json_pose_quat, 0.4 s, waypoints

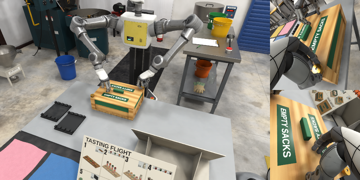R 732 -24 128, 1 0 -100, 65 76 1, 56, tips 13 14 134, 26 86 135, 7 87 135, -11 43 71. L 629 235 130, 1 0 -100, -62 79 -1, 18, tips 16 -34 133, 25 -70 135, 6 -66 134, -11 -46 60. Base. Camera 1699 489 918, -77 -23 -60, -30 95 2
{"right": {"position": [0.732, -0.024, 0.128], "rotation": [0.002, 0.346, 0.938, 0.003], "gripper": 0.056, "thumb": [0.013, 0.014, 0.134], "index": [0.026, 0.086, 0.135], "middle": [0.007, 0.087, 0.135], "ring": [-0.011, 0.043, 0.071]}, "left": {"position": [0.629, 0.235, 0.130], "rotation": [0.004, -0.326, 0.945, -0.002], "gripper": 0.018, "thumb": [0.016, -0.034, 0.133], "index": [0.025, -0.070, 0.135], "middle": [0.006, -0.066, 0.134], "ring": [-0.011, -0.046, 0.060]}, "base": [0.000, 0.000, 0.000]}

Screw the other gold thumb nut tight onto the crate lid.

{"right": {"position": [0.732, -0.024, 0.127], "rotation": [0.003, 0.347, 0.938, 0.006], "gripper": 0.054, "thumb": [0.013, 0.017, 0.134]}, "left": {"position": [0.628, 0.233, 0.131], "rotation": [0.002, -0.288, 0.958, 0.001], "gripper": 0.001, "thumb": [0.016, -0.075, 0.113], "index": [0.022, -0.044, 0.125], "middle": [0.006, -0.050, 0.127]}}
